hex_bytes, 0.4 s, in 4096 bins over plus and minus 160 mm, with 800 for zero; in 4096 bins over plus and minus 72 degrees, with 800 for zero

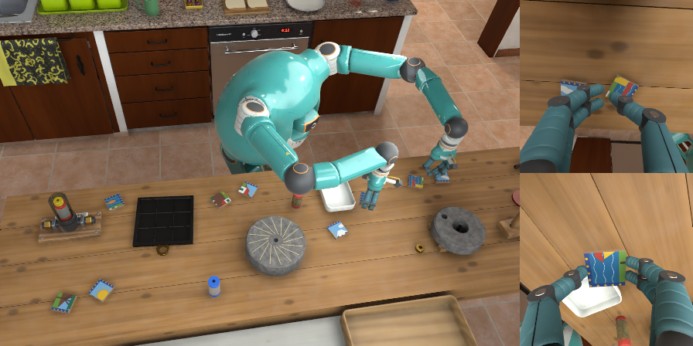R 438 1246 948, -1 100 0, -27 0 -96, 51, tips 0 -35 145, 12 34 147, -12 34 146. L 705 1253 1084, 1 100 1, -99 1 -16, 7, tips 0 12 146, 12 -12 146, -12 -11 147. Base. Camera 1338, 3 76 64, 100 -4 0

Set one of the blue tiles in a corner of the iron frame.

7EC7E27E88008007D5B5C8008008008008008008008008007EA7DF80D800800800CD08008B2800800758802800749802800800800
